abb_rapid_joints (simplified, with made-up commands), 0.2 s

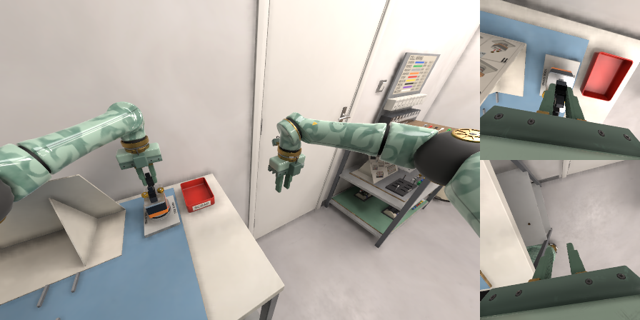R joints 111 34 -105 78 -110 101 -10, 582 -219 125, 0 0 -100, 36 -93 0, 27. L joints 103 24 -86 52 129 -119 -92, 644 230 154, 0 0 -100, 34 -94 0, 19. Torso joints 283. Base. Head -8 31. Camera 178 -12 492, 85 -12 -52, -14 -99 0
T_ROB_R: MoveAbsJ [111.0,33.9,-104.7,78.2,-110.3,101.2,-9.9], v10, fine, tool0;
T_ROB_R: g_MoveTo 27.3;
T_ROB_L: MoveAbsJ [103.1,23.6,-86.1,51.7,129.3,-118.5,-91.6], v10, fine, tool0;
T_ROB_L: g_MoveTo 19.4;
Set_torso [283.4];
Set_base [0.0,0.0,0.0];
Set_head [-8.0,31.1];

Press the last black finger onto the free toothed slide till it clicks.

T_ROB_L: MoveAbsJ [102.8,23.4,-86.0,51.6,128.8,-118.1,-91.9], v20, fine, tool0;
T_ROB_L: g_MoveTo 9.3;
